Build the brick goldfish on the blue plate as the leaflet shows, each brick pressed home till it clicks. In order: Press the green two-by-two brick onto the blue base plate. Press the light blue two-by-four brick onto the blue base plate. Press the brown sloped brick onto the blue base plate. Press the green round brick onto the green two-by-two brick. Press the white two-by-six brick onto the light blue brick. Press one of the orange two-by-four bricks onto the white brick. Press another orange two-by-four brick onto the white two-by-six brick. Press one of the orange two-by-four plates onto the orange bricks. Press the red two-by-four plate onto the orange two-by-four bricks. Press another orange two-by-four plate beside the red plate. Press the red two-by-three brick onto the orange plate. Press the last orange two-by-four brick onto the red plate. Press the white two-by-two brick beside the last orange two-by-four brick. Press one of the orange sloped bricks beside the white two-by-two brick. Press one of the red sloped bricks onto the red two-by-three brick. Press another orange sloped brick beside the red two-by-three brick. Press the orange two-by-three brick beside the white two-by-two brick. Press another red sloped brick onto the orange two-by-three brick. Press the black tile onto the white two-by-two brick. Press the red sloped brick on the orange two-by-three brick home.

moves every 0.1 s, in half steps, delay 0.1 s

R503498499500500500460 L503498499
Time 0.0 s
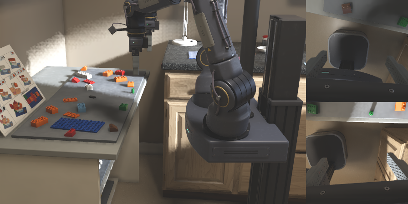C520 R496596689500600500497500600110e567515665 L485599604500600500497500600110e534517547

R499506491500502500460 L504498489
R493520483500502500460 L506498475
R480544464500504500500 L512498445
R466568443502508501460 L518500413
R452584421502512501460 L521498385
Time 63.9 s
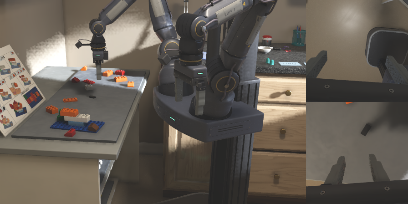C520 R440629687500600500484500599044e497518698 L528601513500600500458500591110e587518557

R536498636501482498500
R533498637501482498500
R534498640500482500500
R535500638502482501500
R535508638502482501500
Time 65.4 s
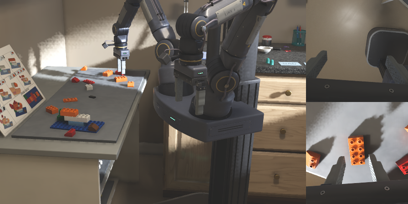C520 R457644755500600500456500590044e487528712 L528601513500600500458500591110e587518557

hold
R500504500
R497514497
R497526497501500498500
R497538497
R498538499
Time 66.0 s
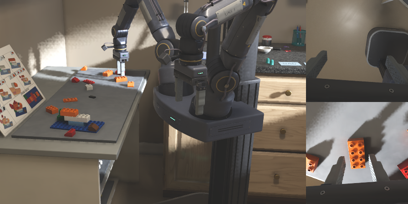C520 R456649755501600500456500590044e484530713 L528601513500600500458500591110e587518557

R500530500
R502518501500498500460
R503508499502498501460
R503502499501500503460
hold
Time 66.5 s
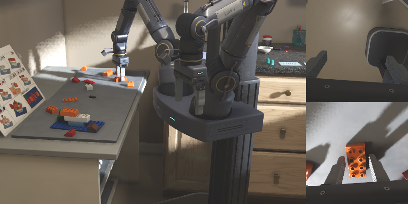C520 R456654755500600501455500589038e482533715 L528601513500600500458500591110e587518557

R502500501500500500462
hold
hold
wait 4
R499484485500502500500
R496466467500506500500
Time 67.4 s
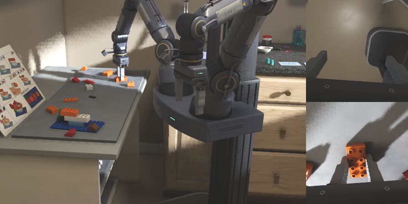C520 R456654755500600501455500589031e482532714 L528601513500600500458500591110e587518557

R492438434500508500500
R489420406498512499500
R487418380500514500500
R486434369498516499500
R484460362498516499500
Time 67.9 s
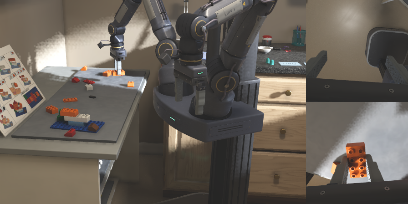C520 R453637733500600501464499593031e497519701 L528601513500600500458500591110e587518557

R481482364498516499500
R482496362500518500500
R482498362500518500500
R483500364498518499500
R483500364498518499500
